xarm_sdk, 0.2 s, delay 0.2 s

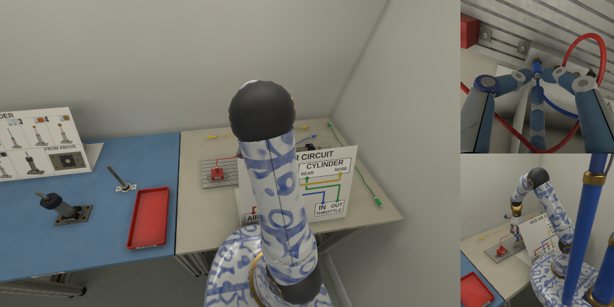R 482 -9 117, 1 0 -100, -15 -99 0, 16, tips 0 -15 146, 13 7 147, -14 9 146. Base. Head -8 50. Camera 16 140 735, 64 -9 -77, -14 -99 0
arm.set_servo_cartesian([481.8, -8.8, 117.1, 179.8, -0.4, -8.9])
arm.set_gripper_position(93)
arm.move_thumb(0.0, -15.5, 146.4)
arm.move_index(13.0, 7.4, 146.9)
arm.move_middle(-14.5, 8.7, 146.4)
base.move(0.0, 0.0, 0.0)
head.move(-8.0, 49.9)

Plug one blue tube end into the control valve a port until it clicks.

arm.set_servo_cartesian([482.1, -8.6, 113.4, 179.8, -0.4, -8.9])
arm.set_gripper_position(5)
arm.move_thumb(0.0, -8.9, 146.4)
arm.move_index(5.2, 2.7, 146.5)
arm.move_middle(-8.1, 4.4, 146.5)
head.move(-8.0, 49.8)
